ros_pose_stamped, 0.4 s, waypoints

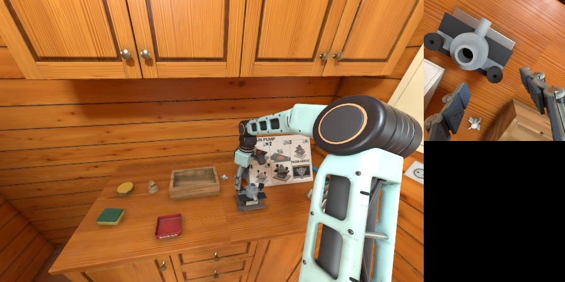R 536 21 158, 1 0 -100, -83 55 0, 77. Base. Camera 12 140 662, 88 5 -48, 6 -100 0
pose: {position: {x: 0.5357, y: 0.0210, z: 0.1577}, orientation: {x: -0.474, y: 0.880, z: 0.000, w: 0.003}}
gripper: {position: 0.0772}
base: {forward: 0.0000, left: 0.0000, turn_left: 0.000}

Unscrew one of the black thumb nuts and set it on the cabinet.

pose: {position: {x: 0.5347, y: 0.0209, z: 0.1537}, orientation: {x: -0.478, y: 0.878, z: 0.000, w: 0.003}}
gripper: {position: 0.0403}
base: {forward: -0.0001, left: 0.0000, turn_left: 0.000}
